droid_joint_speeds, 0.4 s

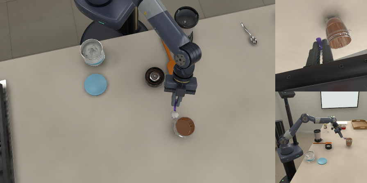R joints -68 55 42 -23 61 -131, 397 616 1054, 46 22 -86, -43 90 0, 8. Torso joints 532. Camera 651 597 1943, -23 -14 -96, -53 85 0

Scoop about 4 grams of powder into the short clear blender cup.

[-0.03, 0.48, -0.92, 0.12, 0.34, -0.30, 1.00, 0.000]
